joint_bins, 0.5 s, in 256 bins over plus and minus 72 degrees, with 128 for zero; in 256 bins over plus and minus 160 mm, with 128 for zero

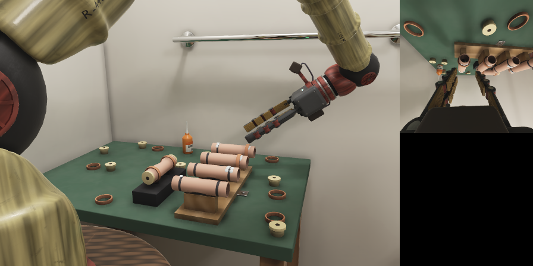R joints 48 49 21 56 43 93 40, 586 -343 115, 19 80 -56, -97 22 -1, 50. Torso joints 150. Camera -233 -183 336, 97 -3 -26, -4 -100 -2

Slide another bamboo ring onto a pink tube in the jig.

103 103 134 144 88 96 124 96 128
